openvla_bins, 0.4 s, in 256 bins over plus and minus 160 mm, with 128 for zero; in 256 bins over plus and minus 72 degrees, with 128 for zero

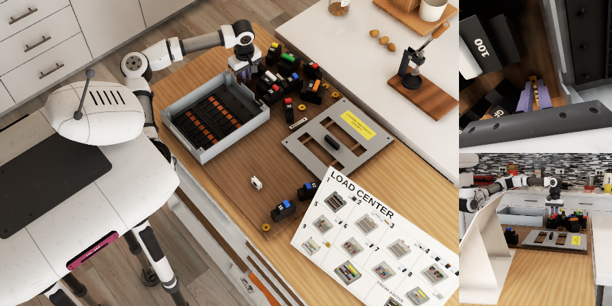R 59 -269 1884, 7 54 84, -83 49 -25, 11. Base. Camera 1476, -6 -54 -84

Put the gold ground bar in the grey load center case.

125 118 82 128 128 127 1 128 128 128
